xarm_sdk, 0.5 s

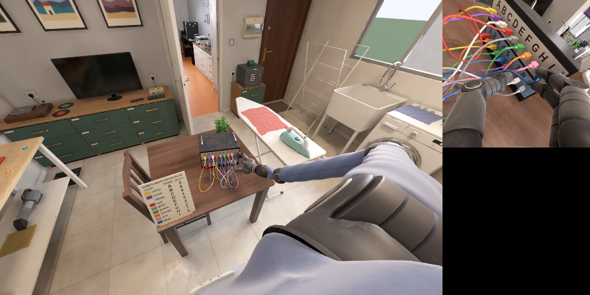R 705 -542 875, 89 17 -41, 37 -80 47, 40, tips 0 -18 177, 15 47 178, -15 41 176. Base. Camera 121 -54 1738, 61 -39 -69, -54 -84 0
arm.set_servo_cartesian([704.8, -541.7, 875.2, 131.3, -51.4, 66.4])
arm.set_gripper_position(221)
arm.move_thumb(0.0, -18.4, 176.9)
arm.move_index(15.2, 46.6, 178.1)
arm.move_middle(-15.2, 40.6, 176.0)
base.move(0.0, 0.0, 0.0)

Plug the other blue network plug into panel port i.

arm.set_servo_cartesian([710.0, -541.2, 878.6, 131.6, -51.6, 66.9])
arm.set_gripper_position(272)
arm.move_thumb(0.0, -17.8, 176.7)
arm.move_index(15.2, 46.4, 178.1)
arm.move_middle(-15.2, 60.2, 177.3)
